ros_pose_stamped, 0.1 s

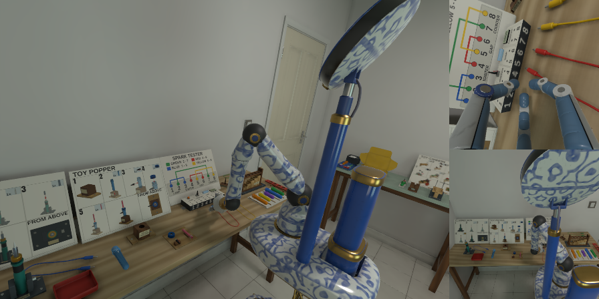R 467 76 56, 73 -41 -55, -48 27 -84, 20, tips 0 -18 146, 15 9 146, -15 9 146. Base. Camera -259 932 711, 61 -74 -29, -74 -66 13
pose: {position: {x: 0.4668, y: 0.0761, z: 0.0562}, orientation: {x: -0.443, y: 0.760, z: -0.412, w: 0.238}}
gripper: {position: 0.0200}
thumb: {thumb_x: 0.0000, thumb_y: -0.0181, thumb_z: 0.1464}
index: {index_x: 0.0155, index_y: 0.0091, index_z: 0.1461}
middle: {middle_x: -0.0155, middle_y: 0.0090, middle_z: 0.1461}
base: {forward: 0.0000, left: 0.0000, turn_left: 0.000}

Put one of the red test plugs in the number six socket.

pose: {position: {x: 0.4684, y: 0.0741, z: 0.0505}, orientation: {x: -0.444, y: 0.761, z: -0.409, w: 0.238}}
gripper: {position: 0.0219}
thumb: {thumb_x: 0.0000, thumb_y: -0.0189, thumb_z: 0.1468}
index: {index_x: 0.0163, index_y: 0.0099, index_z: 0.1467}
middle: {middle_x: -0.0163, middle_y: 0.0098, middle_z: 0.1467}
